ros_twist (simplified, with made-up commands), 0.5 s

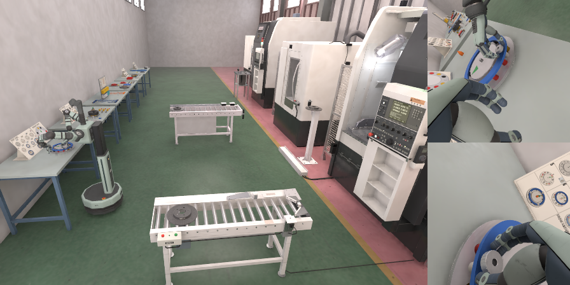R 363 -62 908, 0 -1 -100, 93 38 -1, 34, tips 13 16 105, 20 62 105, 5 63 105, -8 34 55. L 426 188 970, 0 0 -100, -1 100 0, 35, tips 12 -16 104, 20 -63 105, 5 -63 105, -8 -34 55. Base. Camera -1189 3054 2307, -12 -91 -41, -99 12 1

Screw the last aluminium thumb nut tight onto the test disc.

right_twist: {linear: {x: 0.000, y: -0.002, z: 0.001}, angular: {x: 0.01, y: 0.01, z: 1.28}}
right_gripper: {position: 0.034}
right_thumb: {thumb_x: 0.000, thumb_y: 0.000, thumb_z: 0.000}
right_index: {index_x: 0.000, index_y: 0.000, index_z: 0.000}
right_middle: {middle_x: 0.000, middle_y: 0.000, middle_z: 0.000}
right_ring: {ring_x: 0.000, ring_y: 0.000, ring_z: 0.000}
left_twist: {linear: {x: 0.000, y: -0.002, z: 0.000}, angular: {x: 0.00, y: 0.00, z: 0.00}}
left_gripper: {position: 0.035}
left_thumb: {thumb_x: 0.000, thumb_y: 0.000, thumb_z: 0.000}
left_index: {index_x: 0.000, index_y: 0.000, index_z: 0.000}
left_middle: {middle_x: 0.000, middle_y: 0.000, middle_z: 0.000}
left_ring: {ring_x: 0.000, ring_y: 0.000, ring_z: 0.000}
cmd_vel: {linear: {x: 0.000, y: 0.000}, angular: {z: 0.000}}
